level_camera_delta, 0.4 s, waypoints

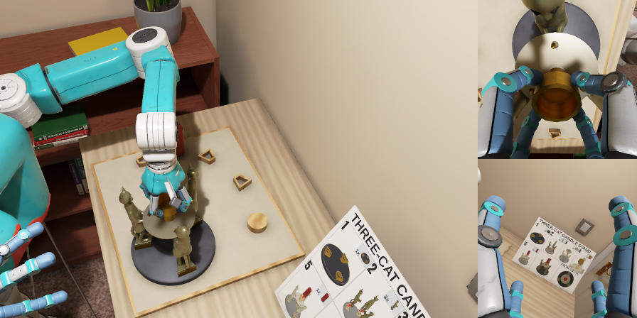R -215 541 288, 86 7 50, 47 25 -85, 126, tips 0 -73 123, 72 0 123, 0 72 123, -72 0 123. L -135 832 627, 0 100 -1, -39 -1 -92, 44, tips 0 28 123, 29 0 123, 0 -29 123, -28 0 123. Base. Camera 1024, 2 74 67, 100 -2 0

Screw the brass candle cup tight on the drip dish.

R500500499 L500500500499597498485t500493498i489500497m500511497r508500497 B499500500
